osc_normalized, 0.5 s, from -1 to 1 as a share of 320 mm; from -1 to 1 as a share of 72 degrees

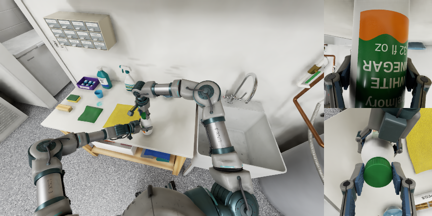R 541 -40 1068, 0 1 -100, 76 65 1, 42. L 547 -53 950, 31 -82 -49, 93 37 -3, 71. Base. Head -16 51. Camera 71 -20 1709, 60 -17 -78, -27 -96 0

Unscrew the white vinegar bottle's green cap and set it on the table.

[-0.001, 0.000, 0.003, 0.000, -0.008, 0.807, 0.32, -0.002, 0.001, 0.000, 0.000, 0.000, 0.000, -0.37, 0.000, 0.000, 0.000, 0.000, 0.000]
